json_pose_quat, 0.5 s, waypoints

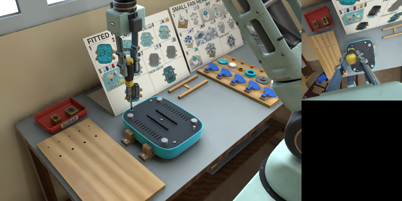R 581 -48 1020, 0 0 -100, -2 -100 0, 31. Base. Camera -25 461 1469, 57 -57 -59, -71 -70 -1
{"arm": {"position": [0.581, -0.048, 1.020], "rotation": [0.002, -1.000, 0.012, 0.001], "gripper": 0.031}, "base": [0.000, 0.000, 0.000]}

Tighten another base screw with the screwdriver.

{"arm": {"position": [0.583, -0.048, 1.017], "rotation": [0.000, -0.826, 0.563, 0.001], "gripper": 0.022}}
